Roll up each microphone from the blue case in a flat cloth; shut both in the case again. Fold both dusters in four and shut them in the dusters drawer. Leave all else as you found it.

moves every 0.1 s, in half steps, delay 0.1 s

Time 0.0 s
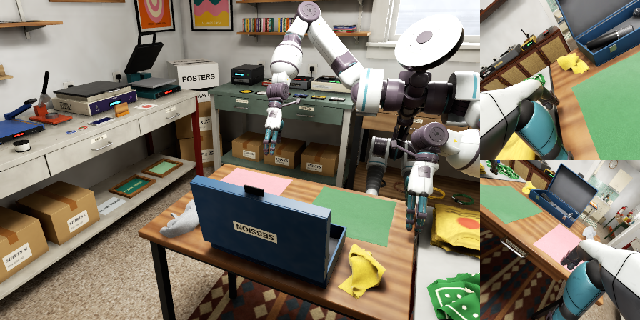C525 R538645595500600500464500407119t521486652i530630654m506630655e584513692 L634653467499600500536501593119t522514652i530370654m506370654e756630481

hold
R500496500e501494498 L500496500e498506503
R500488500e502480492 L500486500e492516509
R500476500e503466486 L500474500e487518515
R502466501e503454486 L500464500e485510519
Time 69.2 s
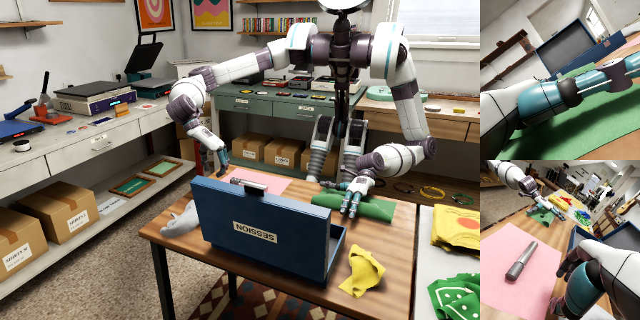C525 R475637521500600500584500446044t521526653i530590655m506590654e455578643 L596676492477587456540550577119t654498540i537324621m506314629e712656605

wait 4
L500502500
L500506500
L500508500
Li500499498
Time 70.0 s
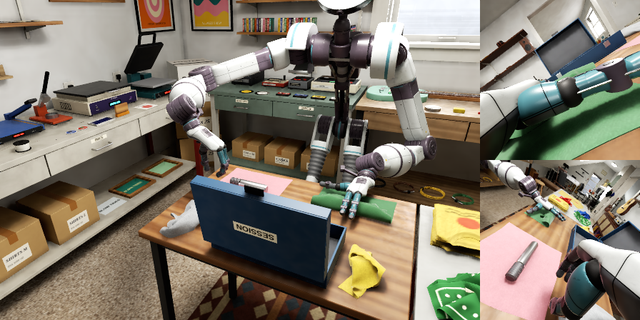C525 R475637521500600500584500446044t521526653i530590655m506590654e455578643 L596676492477586456540550577119t654498540i537324622m506314629e712656605

Li500498497
hold
Li499501501
Li499505505
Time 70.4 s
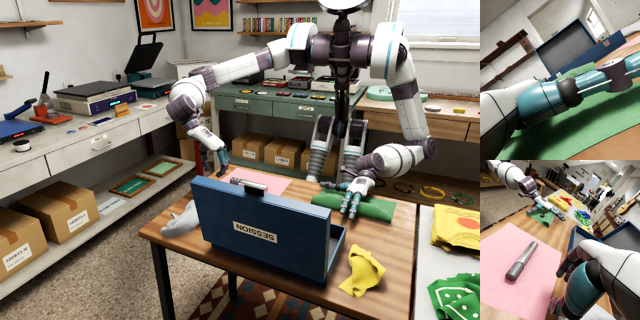C525 R475637521500600500584500446044t521526653i530590655m506590654e455578643 L596676492476586456540550577119t654498540i537322619m506314629e712656605

hold
Li500503504
Li500503504
Li501503504
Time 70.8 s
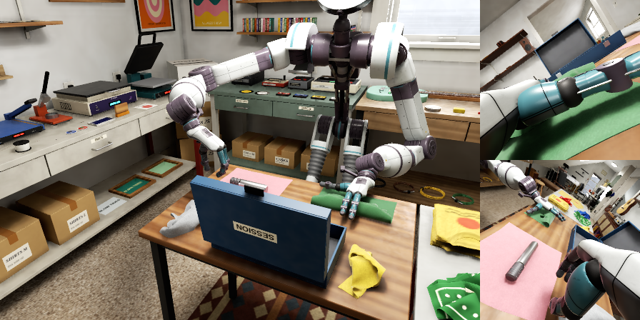C525 R475637521500600500584500446044t521526653i530590655m506590654e455578643 L596676492476586456540550577119t654498540i536326623m506314629e712656605

Li501502502
L501506502i502499500
L502504504i501497497
L504504507i500497496
L506504511i499497496
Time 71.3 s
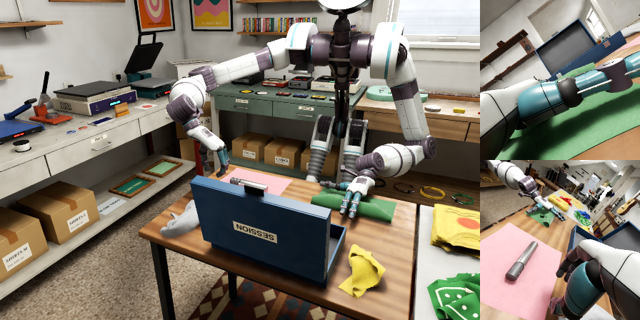C525 R475637521500600500584500446044t521526653i530590655m506590654e455578643 L596676493476586456540550577119t654498540i538325623m506314629e712656606

L507502514i498498497
L507502514i498501501
L508502516i499505505
L508502516i500504505
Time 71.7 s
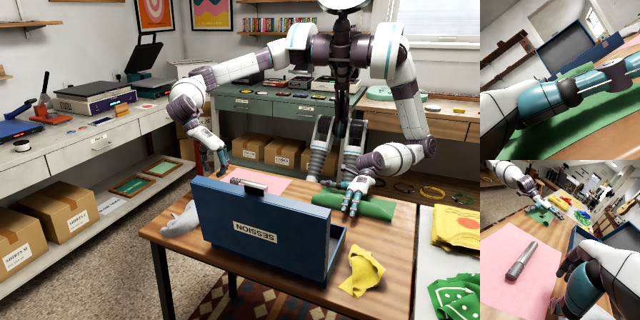C525 R475637521500600500584500446044t521526653i530590655m506590654e455578643 L598676495477587456540550577119t654498540i536323619m506314629e714656608

L508502516i502503504
L508504516i503503504
L508506516i503503503
L508506516501498497500
